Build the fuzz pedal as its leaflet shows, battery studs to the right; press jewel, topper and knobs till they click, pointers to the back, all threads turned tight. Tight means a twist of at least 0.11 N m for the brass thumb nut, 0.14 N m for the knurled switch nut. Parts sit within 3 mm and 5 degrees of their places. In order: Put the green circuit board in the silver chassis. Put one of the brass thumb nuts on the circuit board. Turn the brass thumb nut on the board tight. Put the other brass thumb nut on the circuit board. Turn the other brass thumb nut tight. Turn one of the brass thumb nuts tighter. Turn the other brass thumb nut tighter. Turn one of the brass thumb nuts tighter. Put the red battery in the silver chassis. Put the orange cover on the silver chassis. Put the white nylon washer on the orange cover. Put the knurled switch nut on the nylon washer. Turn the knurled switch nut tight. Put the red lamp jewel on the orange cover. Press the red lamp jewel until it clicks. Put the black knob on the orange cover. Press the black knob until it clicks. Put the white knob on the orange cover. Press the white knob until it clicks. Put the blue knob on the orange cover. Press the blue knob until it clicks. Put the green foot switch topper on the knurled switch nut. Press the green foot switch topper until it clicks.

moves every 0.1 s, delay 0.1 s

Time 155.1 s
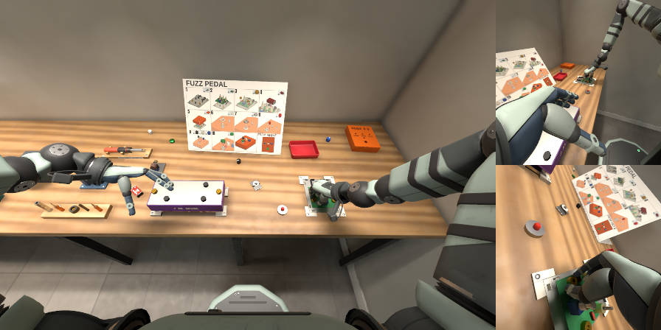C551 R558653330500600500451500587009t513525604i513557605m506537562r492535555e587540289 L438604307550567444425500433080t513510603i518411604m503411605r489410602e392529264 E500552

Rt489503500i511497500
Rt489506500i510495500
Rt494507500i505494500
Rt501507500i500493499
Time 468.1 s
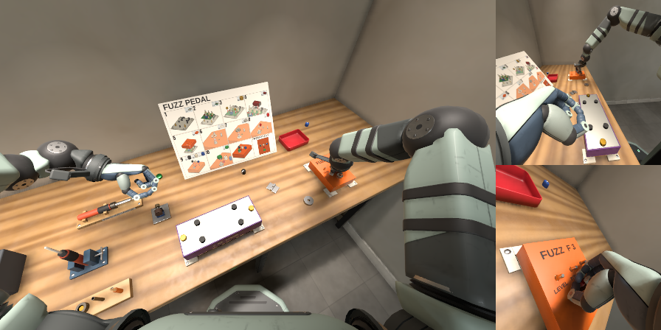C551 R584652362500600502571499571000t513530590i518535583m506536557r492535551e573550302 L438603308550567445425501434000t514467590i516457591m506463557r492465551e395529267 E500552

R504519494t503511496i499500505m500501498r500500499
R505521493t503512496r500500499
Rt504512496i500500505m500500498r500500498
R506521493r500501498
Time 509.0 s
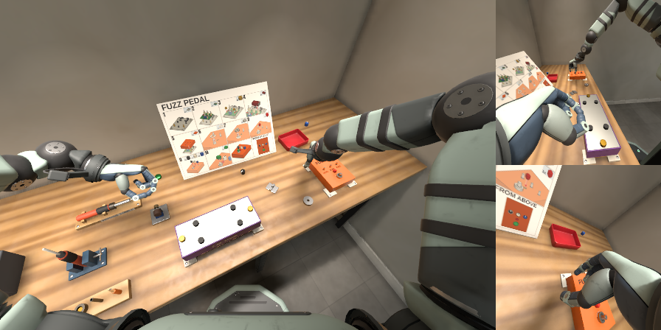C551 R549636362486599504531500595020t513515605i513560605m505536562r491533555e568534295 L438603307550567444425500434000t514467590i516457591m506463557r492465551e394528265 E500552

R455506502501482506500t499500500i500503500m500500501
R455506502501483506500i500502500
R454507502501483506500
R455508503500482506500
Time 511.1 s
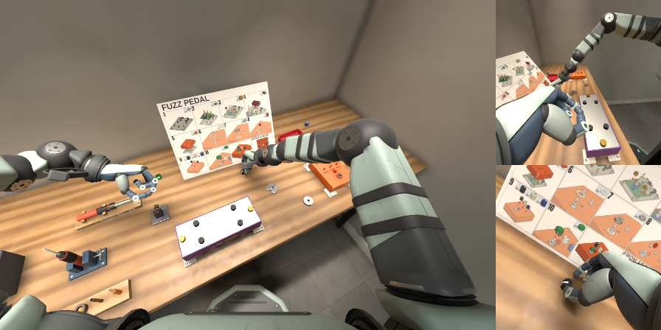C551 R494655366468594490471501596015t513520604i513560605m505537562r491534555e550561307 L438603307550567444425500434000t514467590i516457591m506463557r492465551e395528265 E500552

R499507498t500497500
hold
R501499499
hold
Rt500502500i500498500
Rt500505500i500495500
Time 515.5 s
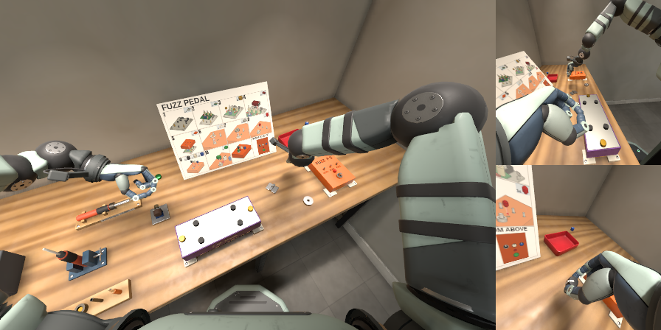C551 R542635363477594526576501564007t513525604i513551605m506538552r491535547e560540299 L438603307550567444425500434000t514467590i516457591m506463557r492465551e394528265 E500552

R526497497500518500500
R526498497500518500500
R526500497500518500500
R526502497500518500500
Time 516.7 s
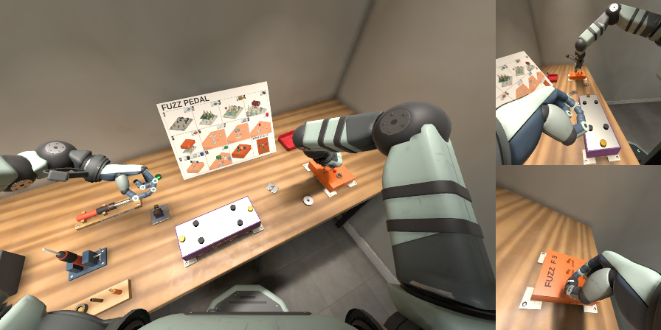C551 R573640361502594534600500493007t513525604i513551605m506538552r491535547e561550303 L438603307550567444425500434000t514467590i516457591m506463557r492465551e394528265 E500552

hold
R502500499500501500500
hold
hold
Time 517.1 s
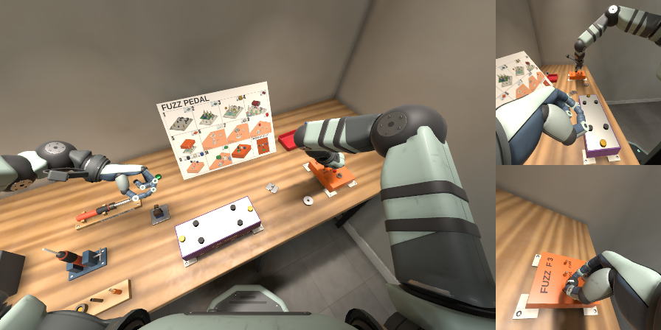C551 R574640361503594534600500491007t513525604i513551605m506538552r491535547e561551304 L438603307550567444425500434000t514467590i516457591m506463557r492465551e394528265 E500552

hold
R500502499500502500500
R500504500499504500500
R500505500499504500500
R500505500
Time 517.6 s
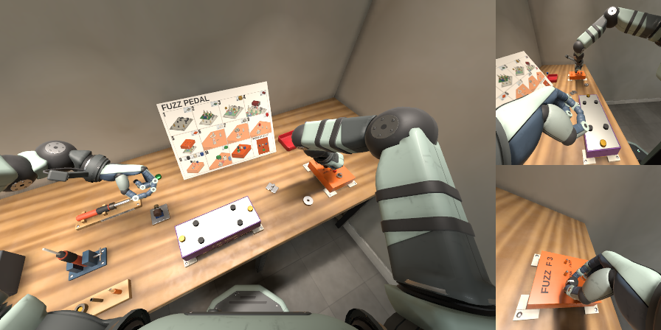C551 R574642361505594533599500486007t513525604i513551605m506538552r491535547e559553305 L438603307550567444425500434000t514467590i516457591m506463557r492465551e394528265 E500552

R501505499500501501500
R501505499500501501500
R501504499
R501504499
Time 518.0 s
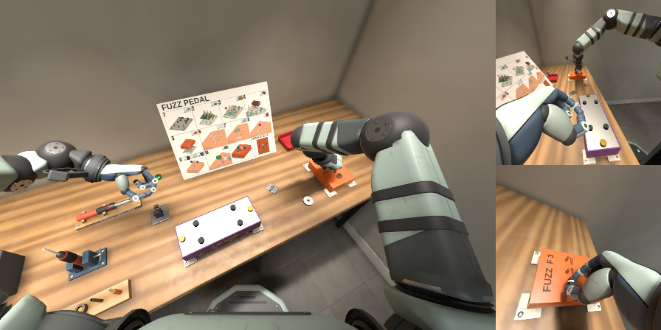C551 R574644362504594533599501485007t513525604i513551605m506538552r491535547e558555305 L438603307550567444425500434000t514467590i516457591m506463557r492465551e394528265 E500552

R501504499
R501504499
R501504499
hold
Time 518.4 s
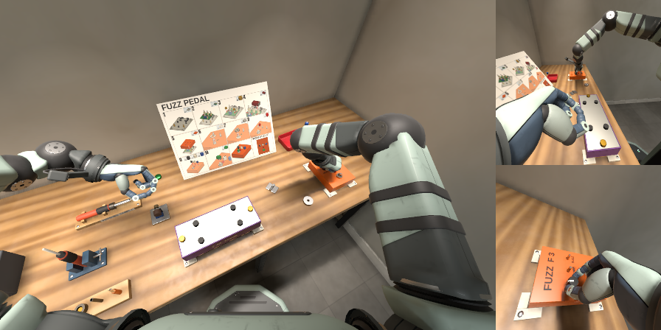C551 R574646362504594533599501485007t513525604i513552605m506538552r491535547e558556306 L438603307550567444425500434000t514467590i516457591m506463557r492465551e394528265 E500552

hold
R500500498
hold
Rt501508498i501492498r500501500
Rt500503499i500497499
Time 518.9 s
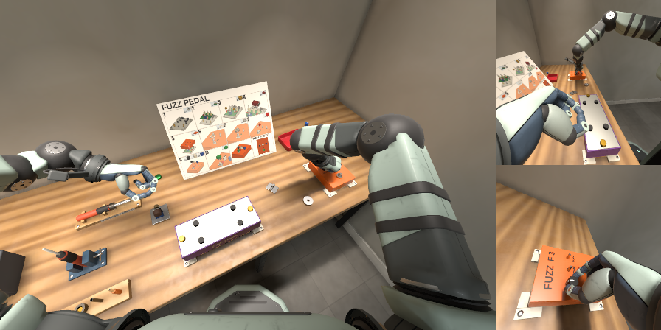C551 R574646362504594533599501485007t513525604i513552605m506538552r491535547e558556306 L438603307550567444425500434000t514467590i516457591m506463557r492465551e394528265 E500552

Rt500499500i500500499r500499500
R501500499i500500499r500499500
Rt500499500i500501500
Rt500499500
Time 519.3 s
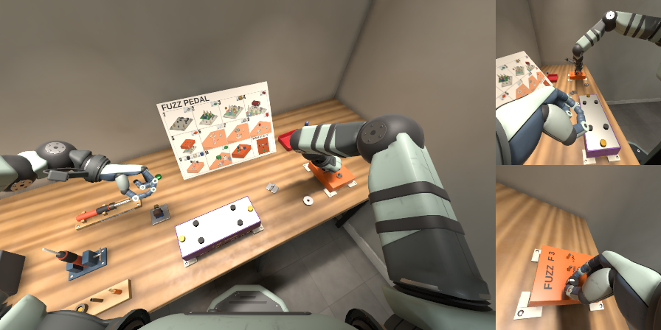C551 R574646362504594533599501486009t513524604i513554605m506538552r491535547e558556306 L438603307550567444425500434000t514467590i516457591m506463557r492465551e394528265 E500552

Rt500497500i500502500
Rt500496500i500503500
Rt500497500
Rt500499500i500503500m500499504r500499504
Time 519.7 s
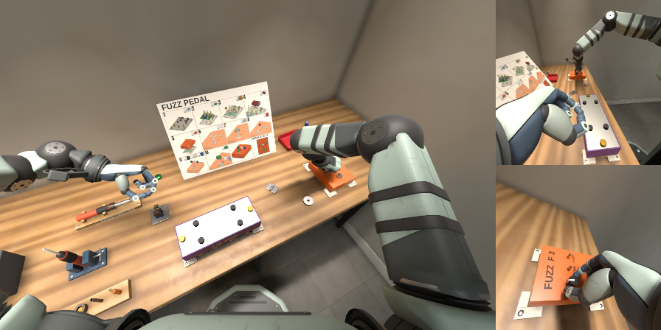C551 R574646362504594533599501485013t513521604i513556605m506538552r491535547e558557306 L438603307550567444425500434000t514467590i516457591m506463557r492465551e394528265 E500552

Rm500499505r500498505
Rm500500506r500499506
Rm500500505r500500504
Rt500499500m500500505r500500503
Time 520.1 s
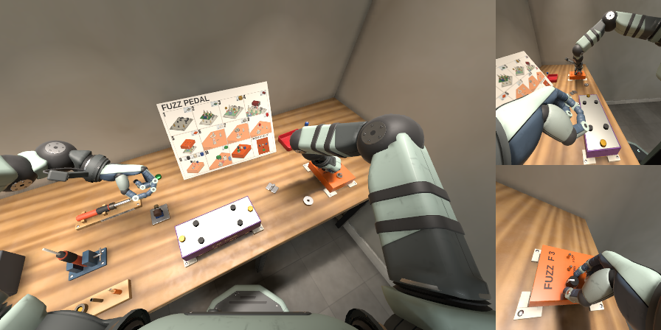C551 R574646362504594533599501485015t513521604i513559605m506537559r491534554e558557306 L438603307550567444425500434000t514467590i516457591m506463557r492465551e394528265 E500552

Rm500500502
R501498499m500500502
R501496499
R501492499
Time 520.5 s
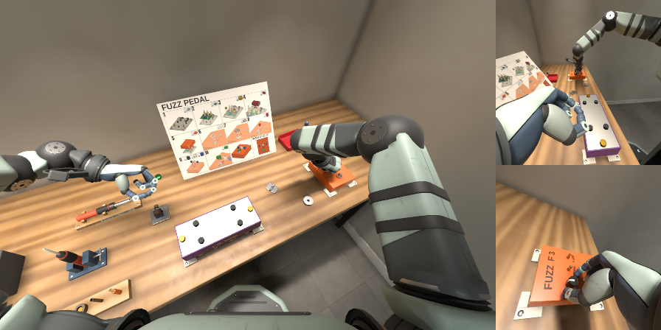C551 R574646362504594533599501486015t513520604i513559605m506537562r491533555e558556305 L438603307550567444425500434000t514467590i516457591m506463557r492465551e394528265 E500552

R501488498
R499488498500501498500
R497491498500502495500
R497495498500502495500
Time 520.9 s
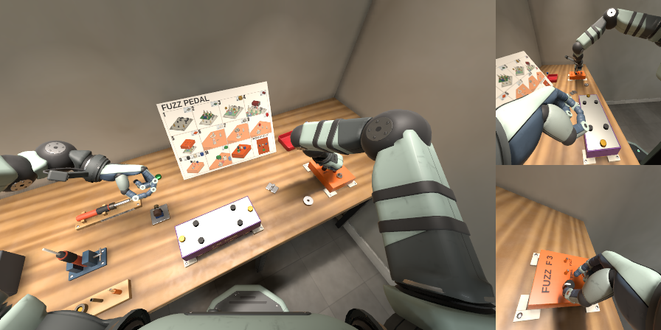C551 R573642361507594533599498485015t513520604i513559605m506537562r491533555e556554305 L438603307550567444425500434000t514467590i516457591m506463557r492465551e394528265 E500552

R498498498500501496500e484502501
hold
hold
hold
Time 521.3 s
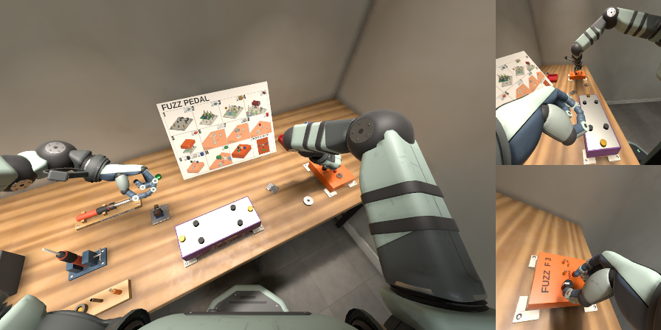C551 R573641361512594532598493483015t513520604i513559605m506537562r491533555e553554305 L438603307550567444425500434000t514467590i516457591m506463557r492465551e395528265 E500552

hold
R501500499
Rt510504501i500505501m499500502r500500501
Rt531519495i499529497m498505522r500500513
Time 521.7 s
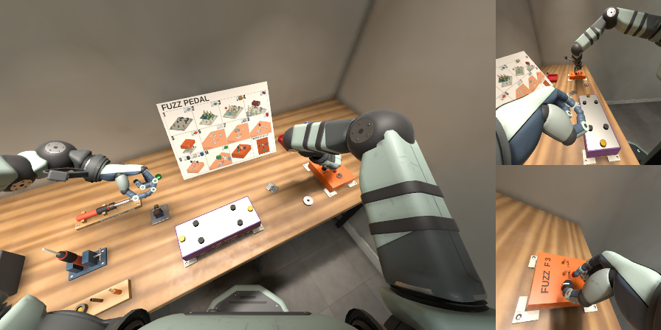C551 R573641361512594532598494483015t519522605i513563606m505536564r491533556e552554305 L438603307550567444425500434000t514467590i516457591m506463557r492465551e394528265 E500552

Rt541535483i505548487m497539542r498517537
Rt532548469i506547481m493583525r495558541
Rt505551463i507531482m496581502r493584513
Rt490536473i506513490m503549484r496566492
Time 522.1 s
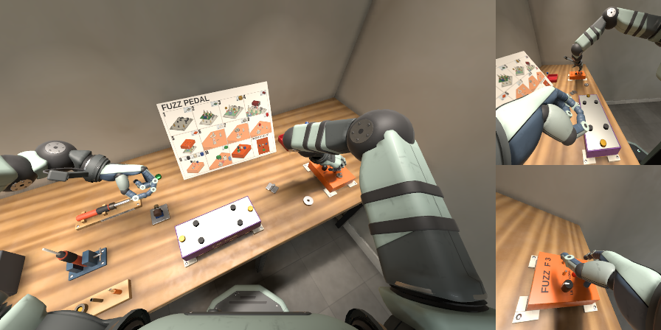C551 R573641361512594532598494483029t560569575i518613589m499610601r486586601e552554305 L438603307550567444425500434000t514467590i516457591m506463557r492465551e394528265 E500552

Rt491516488m505514490r499531485
Rt497501500i500495505m504499501r501507495
Rt498489508i494471519m501471514r501485509
Rt491477511i493443522m501429504r503446512
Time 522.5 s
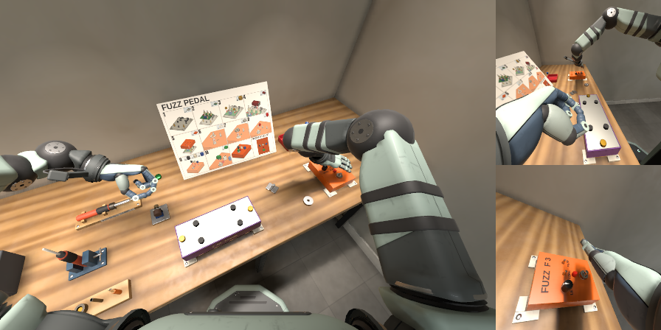C551 R573641361512594532598494483016t550582567i519608594m503615598r486613590e552554305 L438603307550567444425500434000t514467590i516457591m506463557r492465551e394528265 E500552

Rt481468507i496437512m502423474r505423485
Rt473463497i499453501m502449458r505439458
Rt479475495r503472462
Rt488484495i500492498
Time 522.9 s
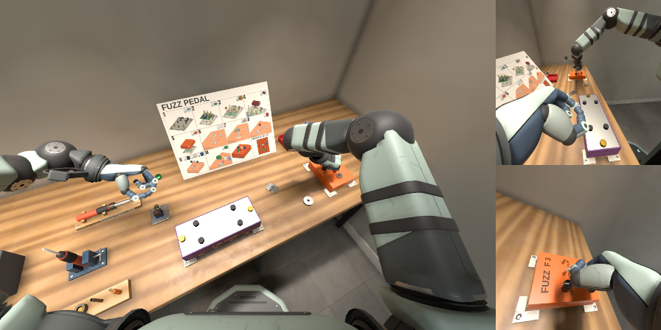C551 R573641361512594532598494483000t525544571i514543606m505537567r491534563e552554305 L438603307550567444425500434000t514467590i516457591m506463557r492465551e394528265 E500552

Rt495495498m500499496r500499494
R501500499t498498498r500500496
R502503499501501500500
R502506499t499499499m500500499
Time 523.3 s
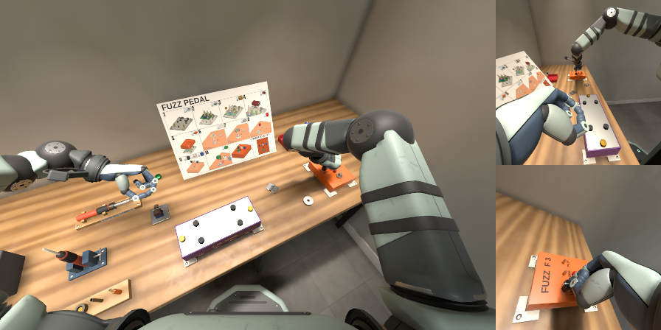C551 R573642361512594533598494483000t520538568i515541605m505536563r492533556e552555306 L438603307550567444425500434000t514467590i516457591m506463557r492465551e394528265 E500552

R502507499e491504501
R501506499t499500499
R500506498
R500508499t499500500
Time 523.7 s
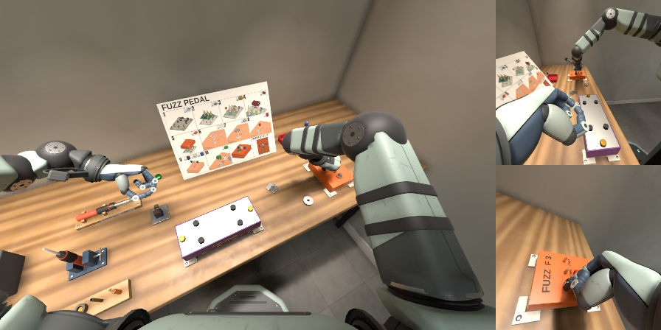C551 R574643361513593534598493482000t519537568i515540604m505537562r492533556e550555306 L438603307550567444425500434000t514467590i516457591m506463557r492465551e395528266 E500552

R500511499
R500513499
Ri499502501
R499513500498499501500i499503501
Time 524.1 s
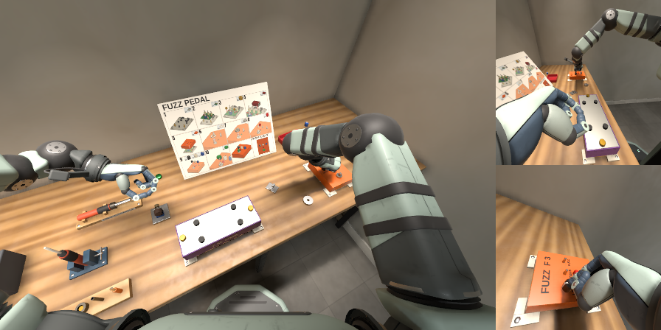C551 R574644362513593534598493482000t518537568i515538604m505537562r492533556e550557307 L438603308550567445425501434000t514467590i516457591m506463557r492465551e395529267 E500552

hold
hold
R499504499i499504501
R498496499
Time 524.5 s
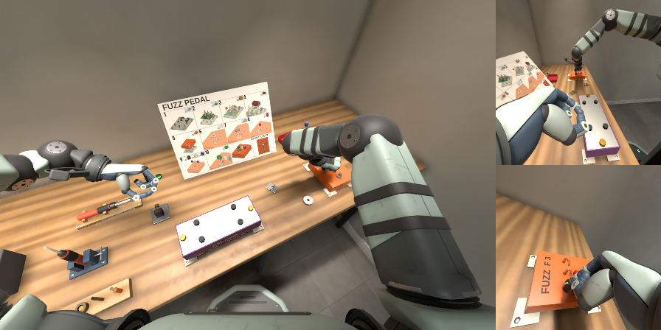C551 R574644362513593533598493483000t518537568i515539604m505537562r492533556e550556307 L438603308550567444425500434000t514467590i516457591m506463557r492465551e395529267 E500552

R500487498i499504501
R501478498
R500479496i500502501
R500486497
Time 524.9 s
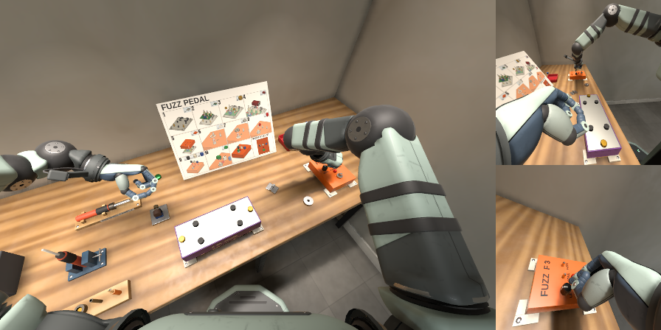C551 R573637361512594533598493483000t518537568i514540605m505537562r492533556e551550304 L438603307550567444425500434000t514467590i516457591m506463557r492465551e394528265 E500552

R501494499i500501500
Ri500499500
hold
hold
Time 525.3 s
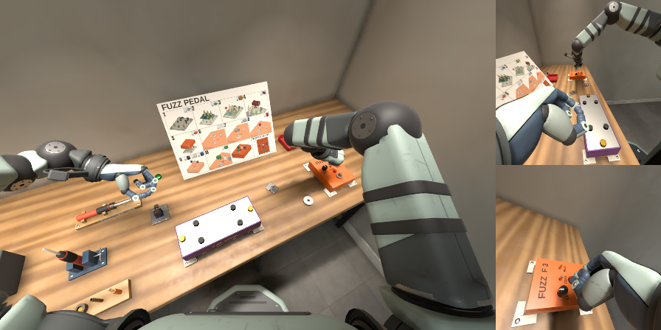C551 R573635361512594533598493483000t518537568i515540605m505537562r492533556e551549304 L438603307550567444425500434000t514467590i516457591m506463557r492465551e394528265 E500552

R501499498
Lt500501503i499497504m500501501
Lt500511510i497482513m500500502r500500501
Lt495530515i497464514r500501503
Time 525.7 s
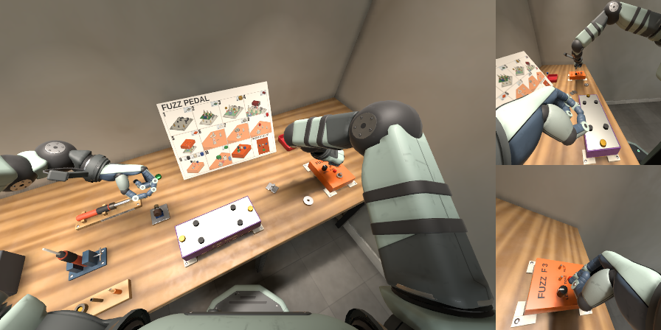C551 R573635361512594533598493483000t518537568i515540605m505537562r492533556e551549304 L438603307550567444425500434000t514469594i515452598m506463558r492465551e394528265 E500552

Lt498536510i498460506m500500502r500501504
Lt500530503i500474499m500501504r500501504
Lt501518498i500489498r500500502
Li500496499
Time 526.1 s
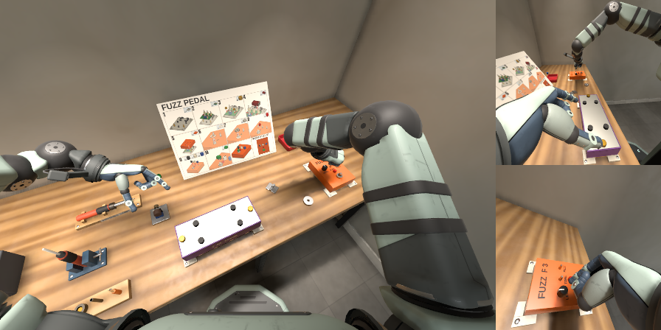C551 R573635361512594533598493483000t518537568i515540605m505537562r492533556e551549304 L438603307550567444425500434057t512508604i513412604m506464562r492466555e394528265 E500552

hold
hold
R501498499500497500500 L494504503501496501500t500494501i500502500
R502497499499493500500 L485508508501492501500t501491501i500505501
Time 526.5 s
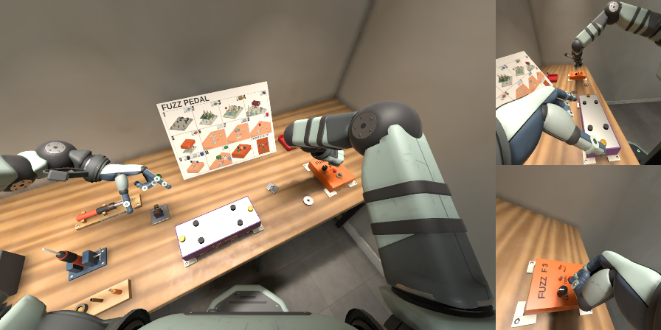C551 R573635361512594533599493485000t518537568i515540605m505537562r492533556e551548304 L437603308551567446427500432058t512509604i513412604m506464562r492466555e394528265 E500552

R502495499498489501500 L476513512501488501500t501488501i500507501
R501495498497485501500 L470517516502485502500t500489500i500507500
R501494498497483501500 L467518518502483503500t500489500i500507499
R502494499497483500500 L466519519502482503500t500489500
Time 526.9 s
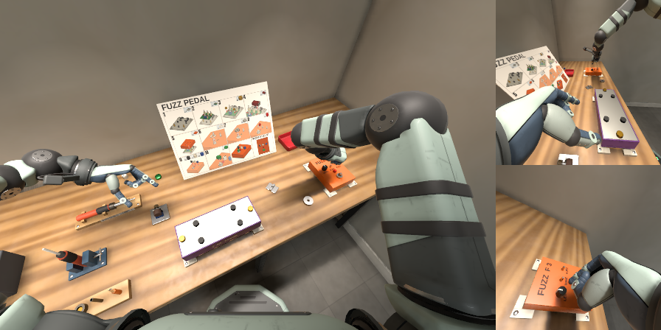C551 R573633361504595531600494506000t518537568i515540605m505537562r492533556e556542301 L424610316559570459443501418038t513494604i513424606m506464562r492466555e389534263 E500552

R502493500496483500500 L466519520501481503500t500494500i500506499
R502493500496483500500 L465520520501481503500t500495500i500508500
R502494499497483500500 L466519519501482504500i500505500
R502494499497482500500 L466519519501482504500i500505500
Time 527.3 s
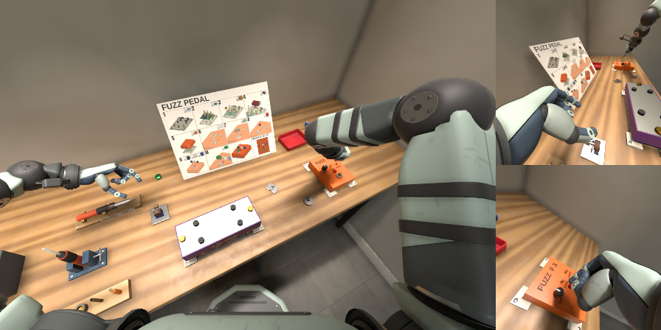C551 R573630361496597525594495535000t518537568i515540605m505537562r492533556e562536297 L407620327565573480471500404026t513487604i513432605m506464562r492466555e384542262 E500552

R502494499497482500500 L466519519501482504500t500501500i500502500
R502494499497483499500 L466519519501482504500t500497500i500505500m500500499r500500499
R501493500497483499500 L466519519500481503500t500499500i500501500m500499500r500500501
R501493500496483499500 L466519520500481503500i500502500r500500501
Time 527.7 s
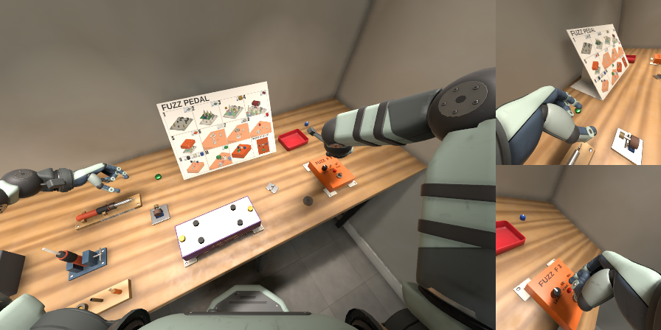C551 R573628361492598520583495556000t518537568i515540605m505537562r492533556e568532293 L393628336565576497495500400023t513485604i513436605m506464562r492466555e380549262 E500552

R501494500497482498500 L465520520500481504500t500494499i500506499m500500499r500500499
R502494499497482498500 L466521519500482504500t500499500i500502500m500500501r500500499
R502494499497483498500 L466522519499482504500i500499500m500500501
R501494499497483498500 L466523519499482504500r500500501
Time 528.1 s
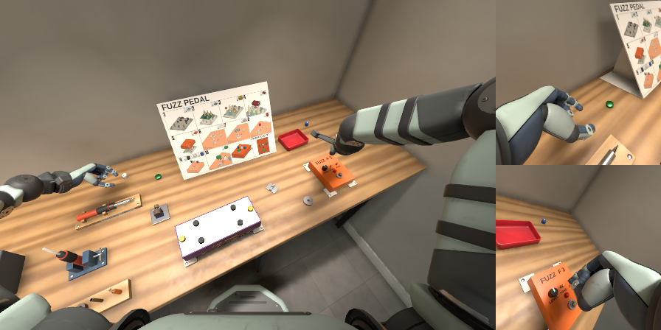C551 R574625361491599512565496576000t518537568i515540605m505537562r492533556e573529289 L377638346559579513522500403020t513483604i513438605m506463562r492466555e379559265 E500552

R500494500497483498500 L469522517499483503500
R501494500498483498500 L474519514499485503500
R501493499498482498500 L481514511500489503500
R502494498498483497500 L488508507500493502500
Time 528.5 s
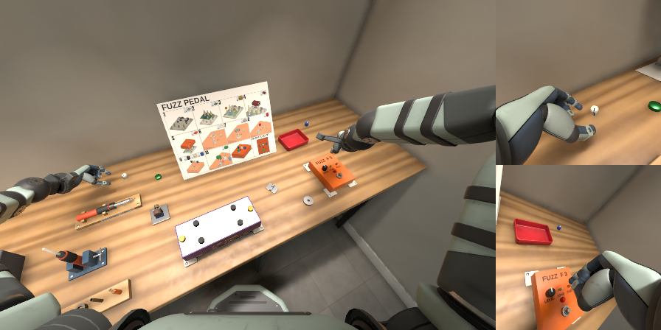C551 R574623361492599506542498591000t518537568i515540605m505537562r492533556e578527285 L366647353552582525543500410021t513484604i513437605m505463563r492466556e379567269 E500552

R501493499498483497500 L494503503500496501500
R501494499498484497500
R501496499499490499500
R501498499500496500500
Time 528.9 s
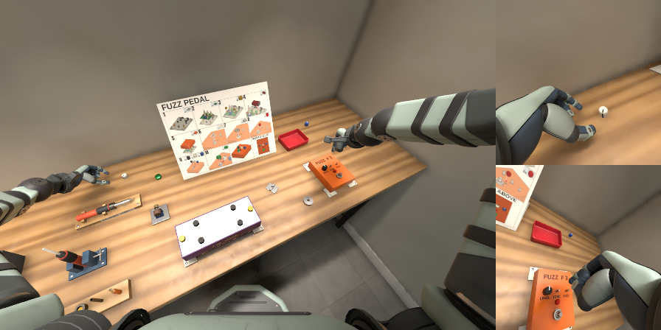C551 R573621361495600503522499598000t518537568i515540605m505537562r492533556e580526283 L364648355551582527546500411021t513484604i513437605m505463563r492466556e380569270 E500552

hold
hold
R501497499500493499500
R501495499499486497500
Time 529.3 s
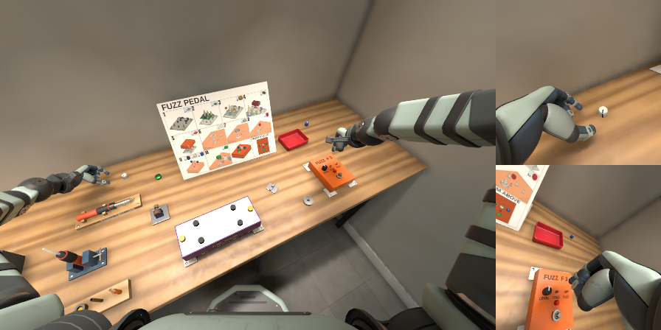C551 R573620361496600502517499599000t518537568i515540605m505537562r492533556e581526282 L364648354551582527546500411021t513484604i513437605m505463563r492466556e380569270 E500552

R501495499499485497500
R500495499499487498500
R500496499500490498500
R500496498500493499500
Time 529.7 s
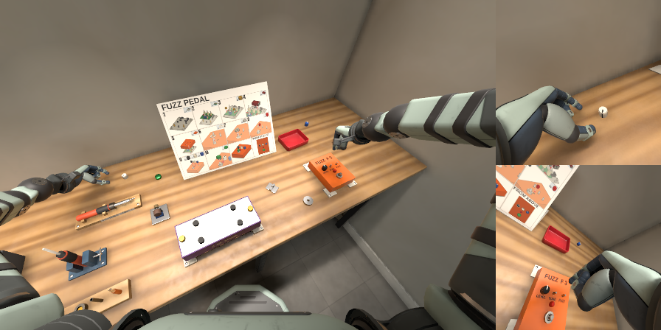C551 R573618361500600501496499600000t518537568i515540605m505537562r492533556e582525281 L364648354551582526546500411021t513484604i513437605m505463563r492466556e380569270 E500552

R500494493500494502500
R499491487500494505500
R498488479499492509500
R496485473498490511500e526499475
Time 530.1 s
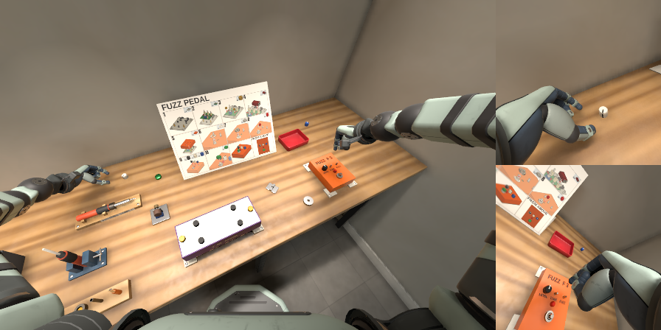C551 R572614356493600500487499599000t518537568i515540605m505537562r492533556e588524275 L364648354551582526546500411021t513484604i513437605m505463563r492466556e380569270 E500552

R495485470497489512500
R495485469497489513500
R494487470496488513500
R494489470495488513500
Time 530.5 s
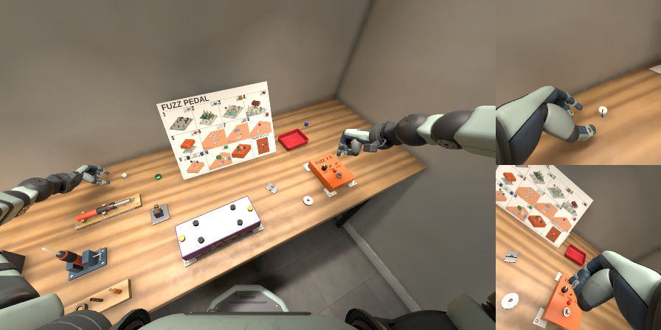C551 R569608343475596492470499595000t518537568i515540605m505537562r492533556e598525263 L364648355551582527546500411021t513484604i513437605m505463563r492466556e379569271 E500552

R494490470495488512500
R494490470495488512500 L501499499
R495491470494489512500
R494492470493488511500
